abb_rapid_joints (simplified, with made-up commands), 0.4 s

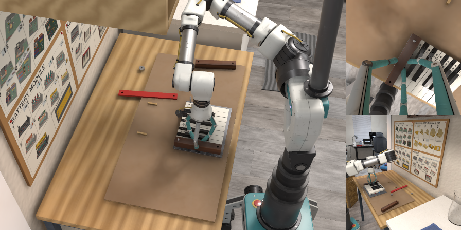R joints 118 35 -114 125 -82 66 7, 373 -40 61, 3 9 -100, -21 -97 -9, 30, tips 0 -25 199, 16 10 198, -16 11 198. Torso joints 283. Base. Camera 419 1043 1513, 3 -64 -77, -100 -3 -1
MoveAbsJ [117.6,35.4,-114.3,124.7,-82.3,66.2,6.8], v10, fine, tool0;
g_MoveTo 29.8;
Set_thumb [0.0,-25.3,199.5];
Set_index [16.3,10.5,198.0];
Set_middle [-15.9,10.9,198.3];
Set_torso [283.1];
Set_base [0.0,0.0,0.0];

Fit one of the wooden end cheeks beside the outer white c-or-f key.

MoveAbsJ [117.5,35.4,-114.5,124.7,-82.6,66.0,6.8], v10, fine, tool0;
g_MoveTo 34.4;
Set_thumb [0.0,-27.7,199.6];
Set_index [18.5,11.9,198.2];
Set_middle [-18.7,12.1,198.1];
